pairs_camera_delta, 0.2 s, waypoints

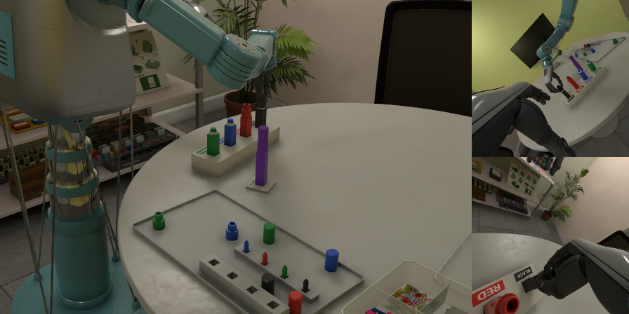R 72 -164 1705, -1 90 43, 16 -42 89, 20, tips 16 28 124, 21 63 125, 4 63 125. L -108 -354 1839, 17 94 28, -71 -8 70, 96, tips 15 12 123, 21 -106 124, 4 -106 125. Base. Camera 747, 2 -89 -45

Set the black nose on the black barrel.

R: position x=+1 y=+0 z=+1 rotation rx=-0.5 ry=+21.9 rz=+11.0 grip=-15 thumb thumb_x=+1 thumb_y=+13 thumb_z=-3 index index_x=+0 index_y=-8 index_z=-2 middle middle_x=+0 middle_y=-5 middle_z=-2 | L: position x=+0 y=+0 z=+0 | base forward=+0 left=+0 turn_left=+0.0
